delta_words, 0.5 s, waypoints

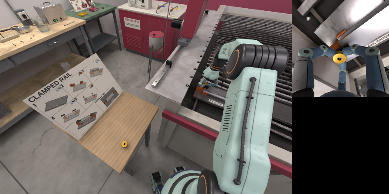R 417 589 569, 0 100 1, -14 1 -99, 25, tips 0 -21 131, 18 4 131, -14 16 131. Base. Head -12 52. Camera 1512, 0 79 62, 100 0 0

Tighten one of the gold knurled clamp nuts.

R left 2 away 1 tipaway 0 open 8t500494500i505503499m496503500 B500500500 E500499
